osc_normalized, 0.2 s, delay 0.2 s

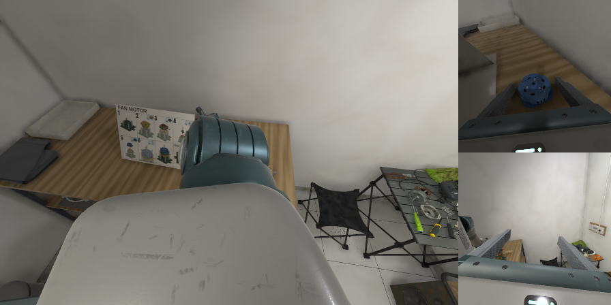R 442 -310 1435, 35 93 -7, 89 -36 -27, 128. L -116 960 870, -71 46 -54, 54 84 1, 110. Base. Head 83 50. Camera 61 78 1644, 8 64 -77, 99 -12 0

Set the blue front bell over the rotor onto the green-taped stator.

[0.000, 0.000, 0.000, 0.000, 0.000, 0.000, -1.00, -0.003, -0.004, -0.001, 0.000, 0.000, 0.000, -0.13, 0.000, 0.000, 0.000, 0.000, 0.000]
